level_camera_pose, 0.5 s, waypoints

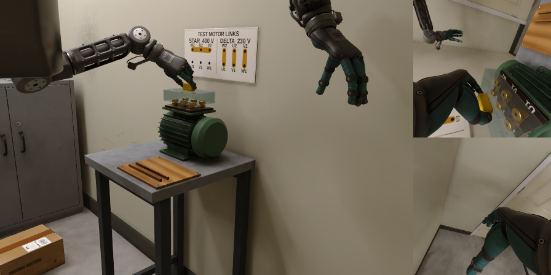R 288 94 733, 2 100 4, 41 3 -91, 96, tips 15 -12 123, 21 106 124, 4 106 125, -13 107 122. L -60 133 1188, 53 70 48, -68 1 74, 29, tips 15 -16 124, 15 -75 125, 6 -45 63, -10 -42 56. Base. Camera 370, 1 26 97, 100 -2 0
R572523433502600504541503409096t500500500i500500500m500500500r500500500 L485533547553570548432501574029t500500500i500500500m500500500r500500500 B500500500

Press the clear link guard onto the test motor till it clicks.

L485539547553570548432501574014t501478496i502522495
